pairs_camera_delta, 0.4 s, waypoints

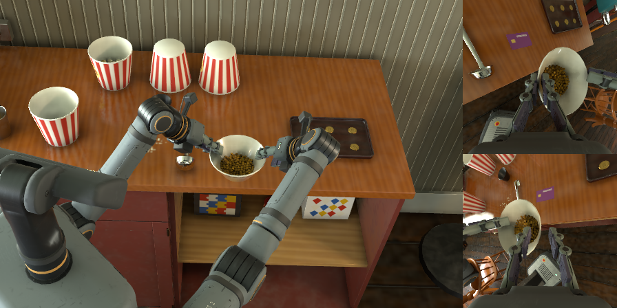R 93 10 1399, -41 11 90, 86 39 34, 35. L -43 -13 1443, 55 32 77, 82 -4 -57, 7. Camera 2125, 4 -67 -74

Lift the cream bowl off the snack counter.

R: position x=-13 y=+3 z=+25 rotation rx=+0.5 ry=+0.5 rz=-0.5 | L: position x=+0 y=+0 z=-1 rotation rx=-0.1 ry=+0.4 rz=-0.3 grip=-7
